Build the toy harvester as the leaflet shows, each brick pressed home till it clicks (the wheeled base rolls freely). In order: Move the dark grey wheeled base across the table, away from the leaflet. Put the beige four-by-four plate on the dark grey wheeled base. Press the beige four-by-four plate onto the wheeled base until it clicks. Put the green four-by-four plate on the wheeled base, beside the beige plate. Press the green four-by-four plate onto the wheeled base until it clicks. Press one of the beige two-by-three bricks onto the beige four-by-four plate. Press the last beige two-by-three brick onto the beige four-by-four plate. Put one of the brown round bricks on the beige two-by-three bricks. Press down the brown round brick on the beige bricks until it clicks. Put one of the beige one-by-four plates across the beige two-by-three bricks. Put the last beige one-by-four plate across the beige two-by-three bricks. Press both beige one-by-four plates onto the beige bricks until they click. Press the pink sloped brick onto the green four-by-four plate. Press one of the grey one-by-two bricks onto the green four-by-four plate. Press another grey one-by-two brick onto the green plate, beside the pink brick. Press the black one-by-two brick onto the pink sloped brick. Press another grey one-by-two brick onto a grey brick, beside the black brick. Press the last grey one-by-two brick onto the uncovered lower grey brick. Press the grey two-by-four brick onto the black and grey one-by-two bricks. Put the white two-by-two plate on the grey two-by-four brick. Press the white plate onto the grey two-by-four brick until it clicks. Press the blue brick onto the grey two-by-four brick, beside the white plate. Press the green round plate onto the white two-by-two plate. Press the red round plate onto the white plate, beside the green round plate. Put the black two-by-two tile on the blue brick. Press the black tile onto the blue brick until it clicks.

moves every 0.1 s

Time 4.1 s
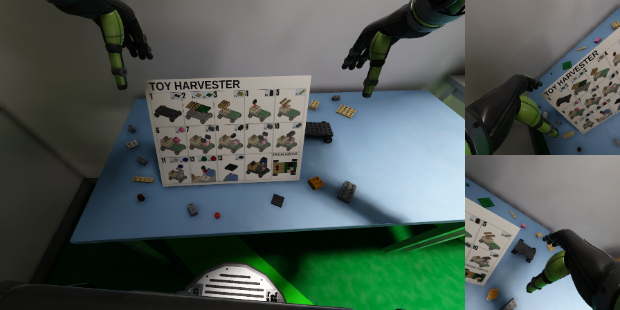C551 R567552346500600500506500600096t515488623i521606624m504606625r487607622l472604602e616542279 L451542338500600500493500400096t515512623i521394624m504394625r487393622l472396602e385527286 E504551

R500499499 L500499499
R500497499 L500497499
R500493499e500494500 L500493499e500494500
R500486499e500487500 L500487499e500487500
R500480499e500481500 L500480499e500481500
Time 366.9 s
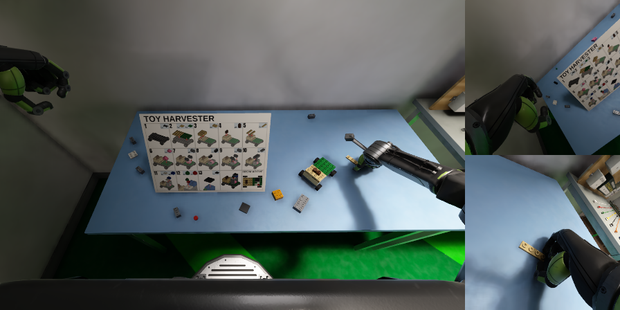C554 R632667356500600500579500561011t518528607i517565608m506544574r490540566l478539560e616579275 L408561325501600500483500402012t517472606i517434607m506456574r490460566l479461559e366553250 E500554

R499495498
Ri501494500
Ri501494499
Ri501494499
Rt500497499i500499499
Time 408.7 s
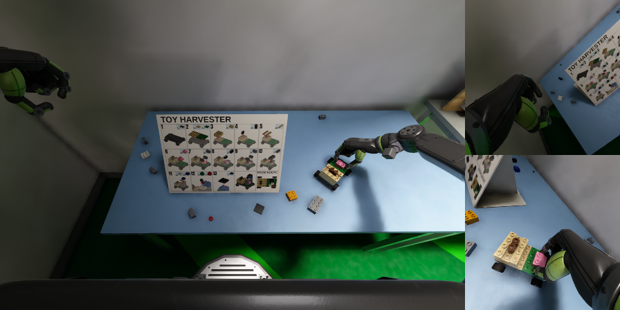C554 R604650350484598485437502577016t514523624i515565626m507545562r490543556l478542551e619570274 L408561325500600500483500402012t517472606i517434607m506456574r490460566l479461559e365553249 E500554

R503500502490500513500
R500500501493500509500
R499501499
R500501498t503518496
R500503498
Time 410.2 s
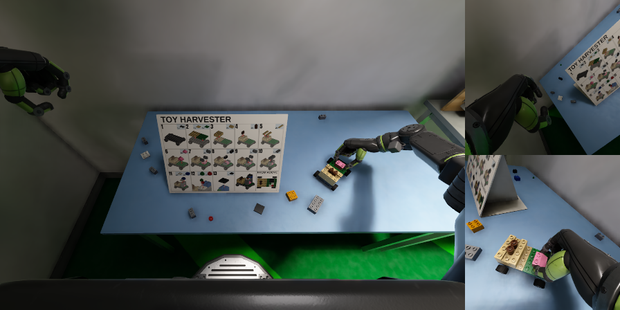C554 R604651350472593475436502577016t515524624i515565626m507545563r490543556l478542551e611576282 L408561325501600500483500402012t517472606i517434607m506456574r490460566l479461559e365553249 E500554

Rt503524493i504479493m500500501l500500501
R500502498t505537485i507466484r500500501
R500505498t506545479i509459477
R500506498i508458476
R500507498t505545478r500500499l501500499
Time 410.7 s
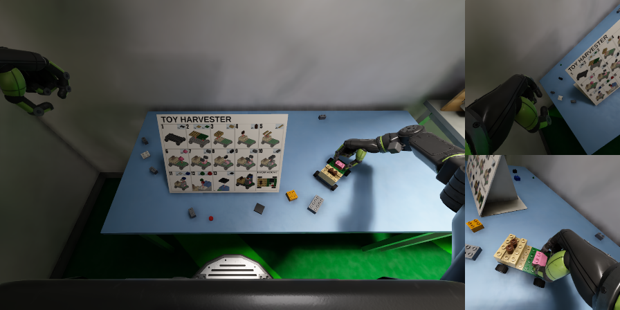C554 R605652351472593476437501577014t516526624i515565626m507545563r490543557l478542552e611577283 L408561325501600500483500402012t517472606i517434607m506456574r490460566l479461559e366553249 E500554

R499507499t505544479i509457476m500500499
R499507499
R499508499
hold
R499508499
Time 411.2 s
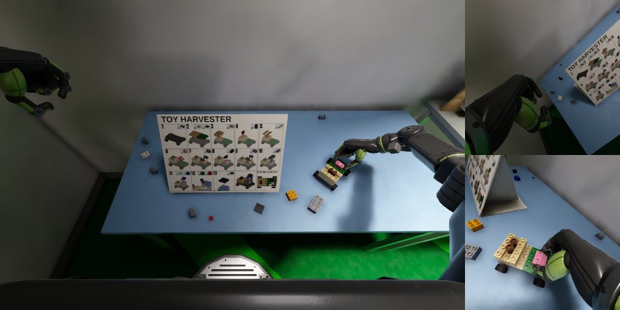C554 R605652351472593476437501577014t516526624i516565625m507545562r490543556l478542551e610577284 L408561326501600500483500402012t517472606i517434607m506456574r490460566l479461559e366553250 E500554

hold
hold
R499504499t503532488i506467486
R499499499t500510498i501490498
R500498499t500499500i500501500
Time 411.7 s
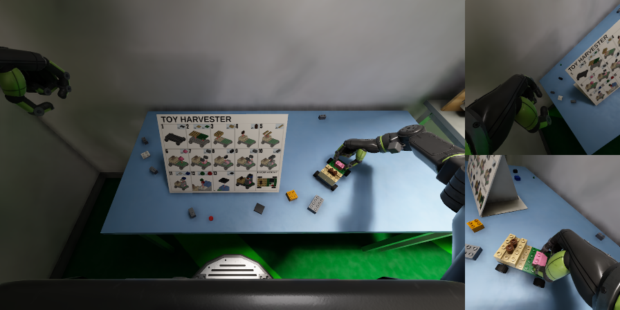C554 R604651350472593475436502577016t515524624i515565626m507545562r490543556l478542551e611577283 L408561325501600500483500402012t517472606i517434607m506456574r490460566l479461559e365553249 E500554

Rt501497500i501503500
R500498499t501496500i501505500m500500501
R499495499t500486499i500517499m500499505r500499502l500499501
R499487499t500488500i500514500m500499508r500498506l501498505
R498478498t499493500i499509500m499499509r500498505l500498504
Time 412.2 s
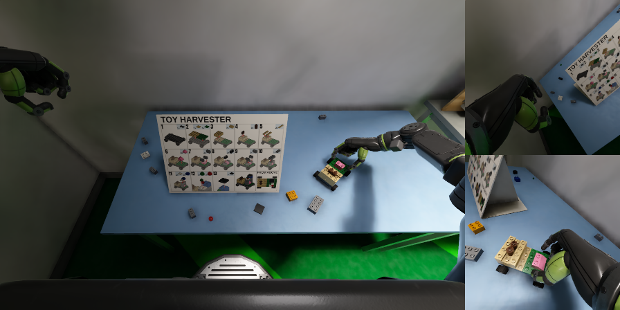C554 R604648350472593475436502577036t516511624i515581625m507543568r490541560l479540554e613575281 L408561325500600500483500402012t517472606i517434607m506456574r490460566l479461559e365553249 E500554

R490474491501500499500r500497505l501498504
R480475484m500500504r500498503l500499505
R471480477501501499500t500501500r500499503
R463488472501502498500
R457495469502501498500e515484473
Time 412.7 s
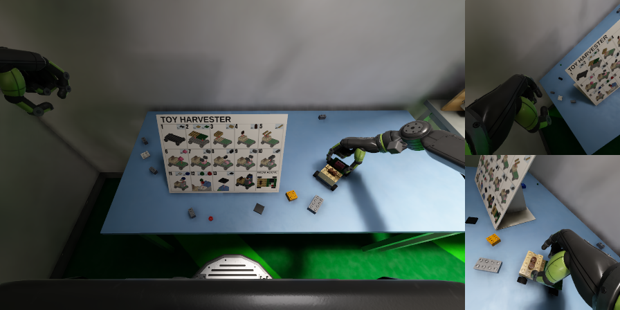C554 R590639339475594477438503579035t515512624i515581626m507543574r490539564l478539559e625565266 L408561325500600500483500402012t517472606i517434607m506456574r490460566l479461559e365553249 E500554

R455499467502501498500r500501501
R455502467502501498500r500501501
R456503467502502497500r500501501
R456503466502502497500
R456502467502502497500r500500501
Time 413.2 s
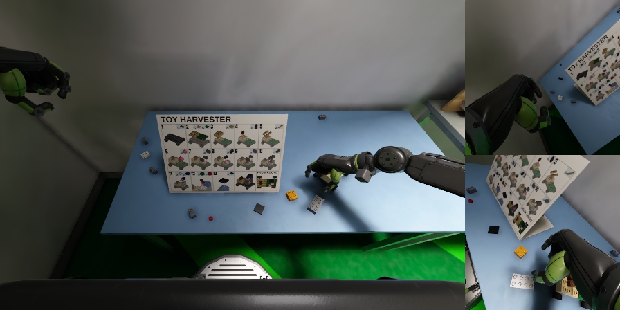C554 R567641322480596482441503580035t515512624i515581626m507543574r490540566l479539559e629560257 L408561325501600500483500402012t517472606i517434607m506456574r490460566l479461559e365553249 E500554

R457502468502502497500
R458502469502502497500
R459502470502502497500
R457503471503502497500
R454503473503502496500
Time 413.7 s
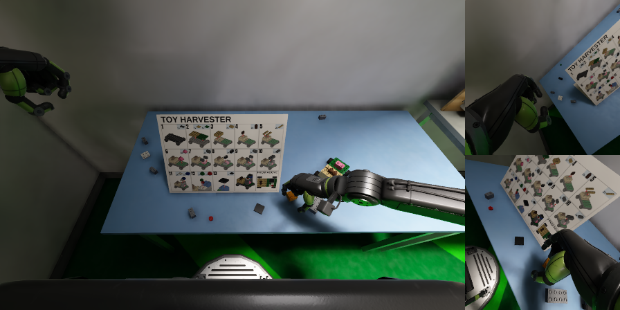C554 R544643306485598486443503582035t515512624i515581626m507543574r490540566l479539559e628564259 L408561326501600500483500402012t517472606i517434607m506456574r490460566l479461559e365553249 E500554

R452503478503502496500
R450502484504503497500
R448503489504503497500
R447503493503502497500
R446503498503502497500
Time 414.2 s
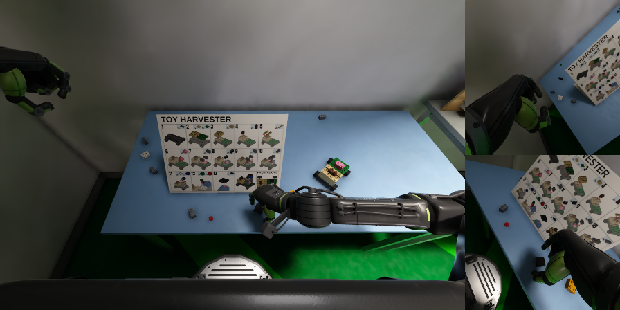C554 R516645299491599492447502585035t515512624i515581626m507543574r490540566l479539559e613585275 L408561325500600500483500402012t517472606i517434607m506456574r490460566l479461559e366553249 E500554

R447503501503502496500
R447504503503502496500e441530532
R447504504503502497500e440524527
R447503504503502498500e440520521
R447503504502501498500e440516516
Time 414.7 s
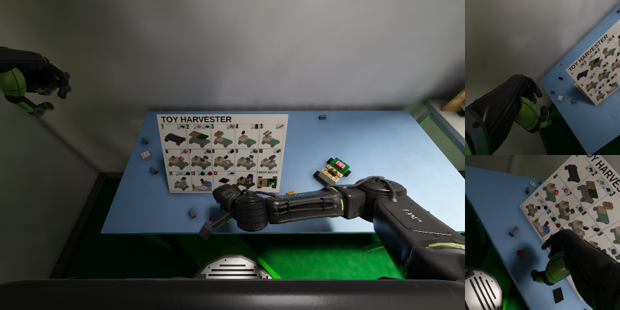C554 R487647302497600497450501587035t515512624i515581626m507543574r490540566l479539559e582600290 L408561325501600500483500402012t517472606i517434607m506456574r490460566l479461559e366553249 E500554

R448504504502501498500e441512511
R450504504502501498500e444508506
R455505503502501498500e450505503
R464507502
R478509501
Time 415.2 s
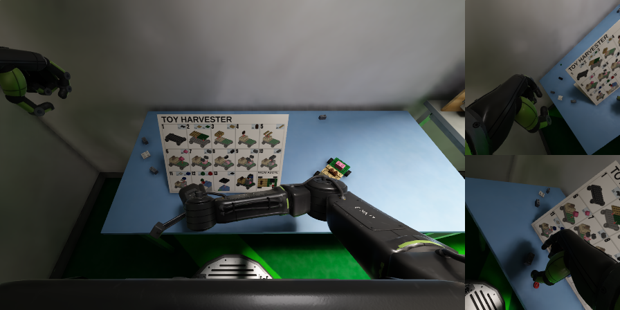C554 R464651304500600499452501588035t515512624i515581626m507543574r490540566l479539559e554605293 L409562325501600500483500402012t517472606i517434607m506456574r490460566l479461559e366553249 E500554

R490509500
R497505500
hold
hold
hold
hold
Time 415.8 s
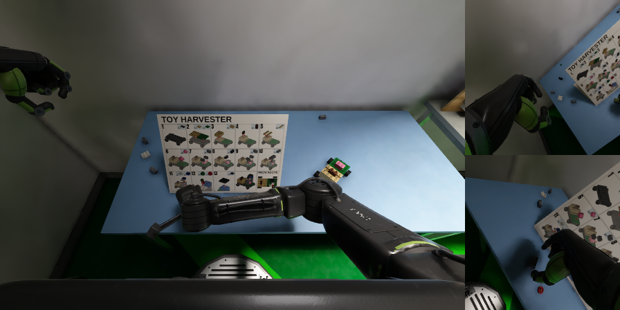C554 R462653304500600500452500587035t515512624i515581626m507543574r490540566l479539559e551606292 L409562325501600500483500402012t517472606i517434607m506456574r490460566l479461559e366553249 E500554

hold
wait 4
R502499499
hold
hold
hold
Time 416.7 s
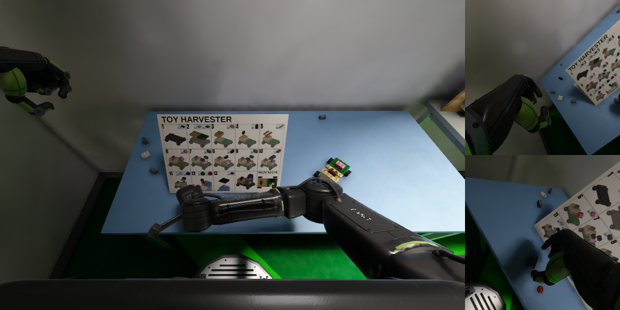C554 R462653304500600500452500587035t515512624i515581626m507543574r490540566l479539559e552606292 L409562325501600500483500402012t517472606i517434607m506456574r490460566l479461559e366553249 E500554

R502504499t500505500i500495500
R503509499
R503513499501500500500t500505500i500495500
R502513499t500504500i500494500
R501511499t499504500i500494500
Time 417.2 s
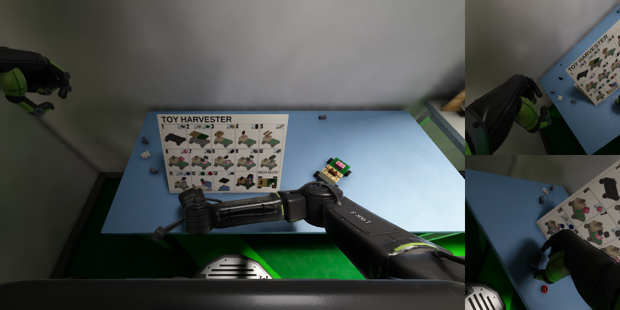C554 R463659304500600501452500587025t515518624i515574626m507543574r490540566l479539559e552608290 L409562325501600500483500402012t517472606i517434607m506456574r490460566l479461559e366553249 E500554

R501509499i500494500
R501505499t500504500i500493500
Rt500504500i500493500
Rt500504500i500493500
Rt500504500i500493499
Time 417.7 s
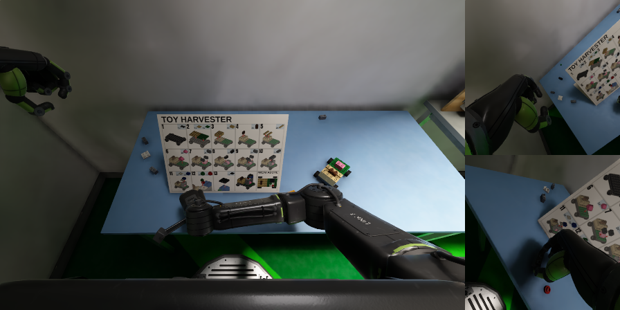C554 R463661304500600501452499587017t515522624i515566626m507543574r490540566l479539559e553608289 L409562325501600500483500402012t517472606i517434607m506456574r490460566l479461559e366553249 E500554

Rt501505499i501493498r500500499
Rt501511497i502488496m500500497r500500497l501501498
Rt502517496i503484495
Rt501517496i502485495m500500497r500500497l501500497
R501497500t501517496m500500497r500500497l500500498
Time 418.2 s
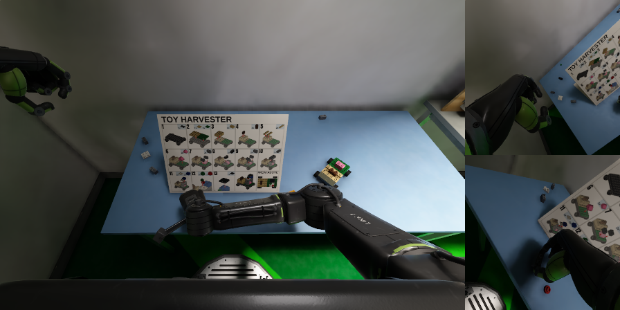C554 R463661304500600501452500587016t515523624i515564625m507543571r490540563l479539557e553608289 L409562325501600500483500402012t517472606i517434607m506456574r490460566l479461559e366553249 E500554

R501488500i502485495m500500497r500500497l500500498e499494506
R502476500m500500497r500500497l500500498e499491509
R511464502500503500500e505490510
R522459505500507500500m500500497r500500497l500501498e513490510
R536465509500509500500e524490508
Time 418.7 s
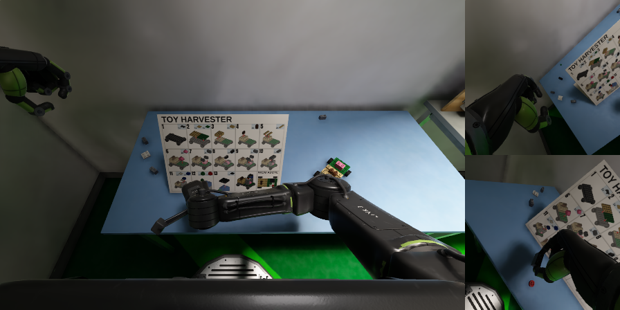C554 R469645306499600501457499590016t515523624i515564625m507544566r491540559l479540554e556604293 L409562325501600500483500402012t517472606i517434607m506456574r490460566l479461559e366553249 E500554

R547476511500510500500m500500497r500501498l500501498e535492504
R553486513500511500500e541493499
R555491514500512499500m500501498r499501499l500501498e543494494
R555494514500513499500e542493491
R555495513500514500500e542492489
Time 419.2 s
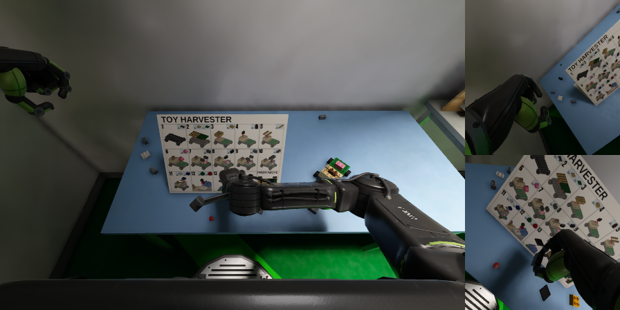C554 R497639314500600501478499598016t515523624i515564625m507545563r490541557l478542551e578600292 L408561325501600500483500402012t517472606i517434607m506456574r490460566l479461559e366553249 E500554

R555495513500515500500r500501499e541490487
R555495514500515499500e539489485
R554495514500515499500e537487484
R554496513500516500500r500502499e535486483
R554495513500516500500e534485482
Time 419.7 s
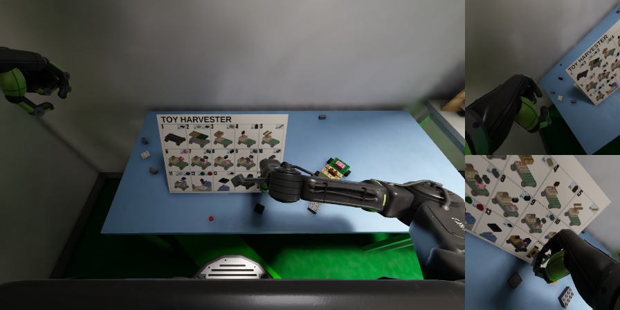C554 R526637321500600501507499600016t515523624i515564625m507545563r490543556l478542551e599594283 L408561325501600500483500402012t517472606i517434607m506456574r490460566l479461559e366553249 E500554

R555495513500516499500e532484481
R555495513500516499500e529482480
R555495513500517500500e527481480
R555495514501517500500e524481480
R554495514501516499500e523481481
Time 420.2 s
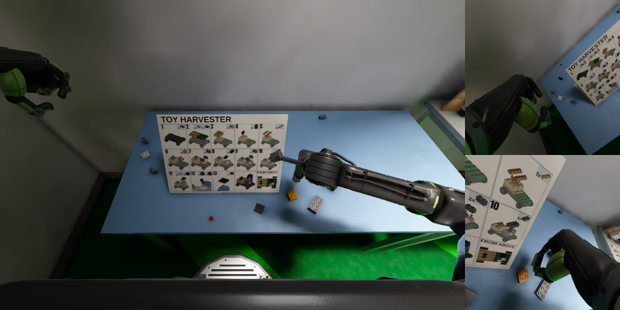C554 R556635329500600501537499593016t515523624i515564625m507545563r490543556l478542551e615584272 L408562325501600500483500402012t517472606i517434607m506456574r490460566l479461559e365553249 E500554

R554495513500515499500
R555495513500515499500
R554494513501514500500
R554495513501514500500
R554496513500513500500
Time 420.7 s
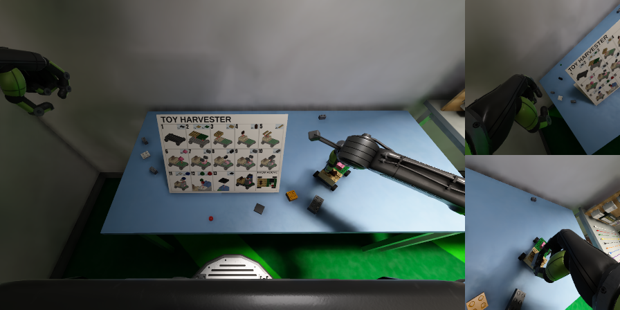C554 R585632337501600501561499580016t515523624i515564625m507545563r490543556l478542551e623575263 L408561325501600500483500402012t517472606i517434607m506456574r490460566l479461559e365553249 E500554

R554498514500512500500
R553503513501511500500
R550512512501510499500e503494496
R537524508500508499500
R522531505500506499500
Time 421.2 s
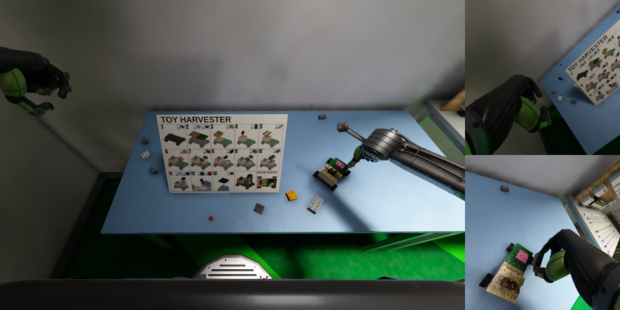C554 R609640343501600501574499567016t515523624i515564625m507545563r490543556l478542551e625572260 L408561325501600500483500402012t517472606i517434607m506456574r490460566l479461559e365553249 E500554

R509530501501504500500
R502521500501502500500
R500511499
hold
hold
hold
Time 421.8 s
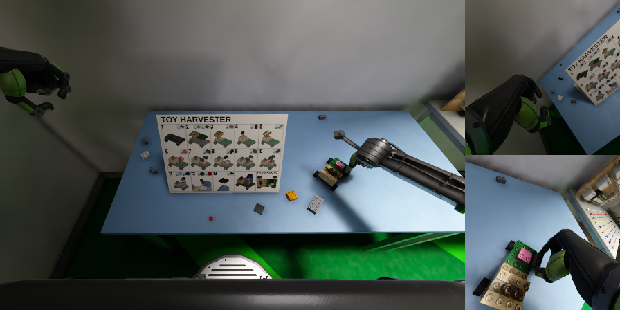C554 R610648344501600501576498565016t515523624i515564625m507545563r490543556l478542551e624576261 L408562325500600500483500402012t517472606i517434607m506456574r490460566l479461559e365553249 E500554

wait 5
R499499499
hold
R499499499
hold
hold
R499501500499500501500
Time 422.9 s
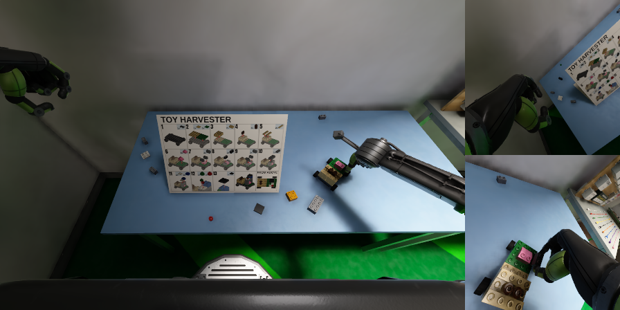C554 R610648344501600501576499565016t515523624i515564625m507545563r490543556l478542551e624576261 L408562325501600500483500402012t517472606i517434607m506456574r490460566l479461559e365553249 E500554

R499502501498501501500
R500501501
R500499500499500500500
hold
R500499499
hold
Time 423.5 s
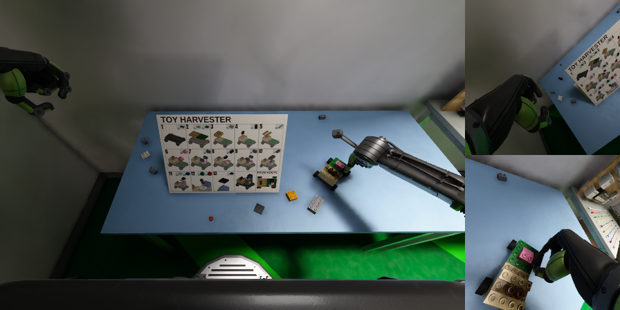C554 R610649344500600499576501565016t515523624i515564625m507545563r490543556l478542551e623577262 L408562325501600500483500402012t517472606i517434607m506456574r490460566l479461559e365553249 E500554

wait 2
R499499500
R499500501501499499500
R499500501
hold
R500500500
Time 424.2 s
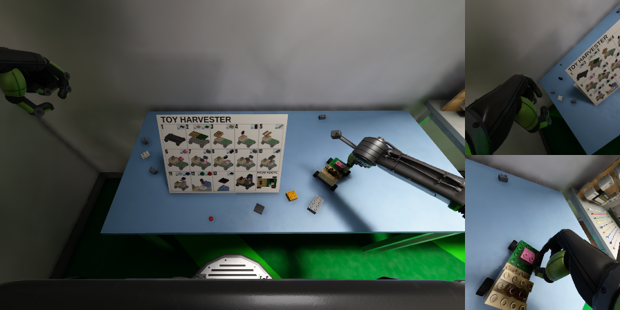C554 R609649345501600499576500565016t515523624i515564625m507545563r490543556l478542551e623577262 L408562325501600500483500402012t517472606i517434607m506456574r490460566l479461559e365553249 E500554

R500500500
R499500500
R499500500
R500501500
R500503499
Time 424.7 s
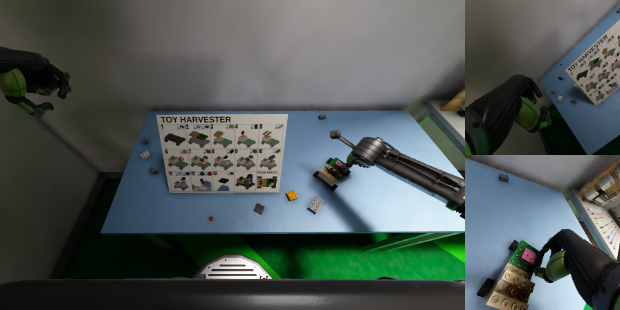C554 R609650345501600499576500565016t515523624i515564625m507545563r490543556l478542551e622578263 L408562325501600500483500402012t517472606i517434607m506456574r490460566l479461559e365553249 E500554

R500505499
R500505499
R500506499
R500508498
R500508498
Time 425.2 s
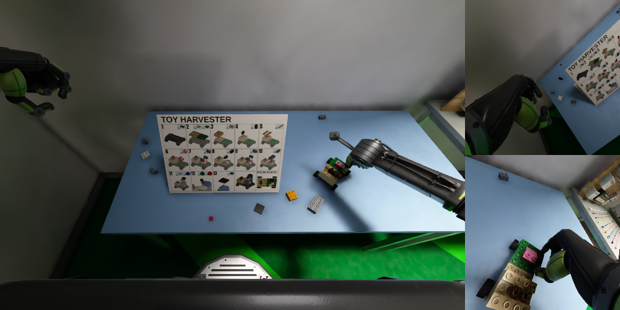C554 R610652346501600500576499565016t514523624i515564625m507545563r490543556l478542551e622579263 L408562326501600500483500402012t517472606i517434607m506456574r490460566l479461559e366553249 E500554

R500499500500500500500t503516497
R500499499
hold
hold
hold
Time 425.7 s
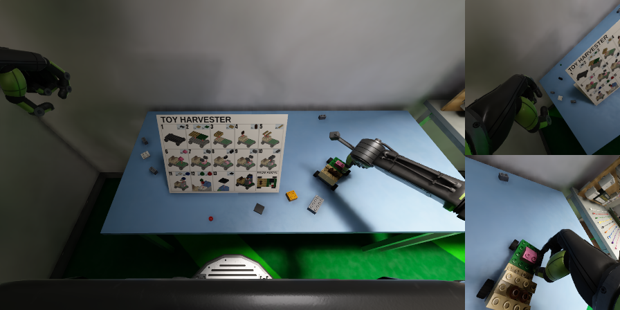C554 R610651346501600500576499565016t515523624i515564625m507545563r490543556l478542551e622579263 L408562325501600500483500402012t517472606i517434607m506456574r490460566l479461559e365553249 E500554

hold
hold
hold
hold
hold
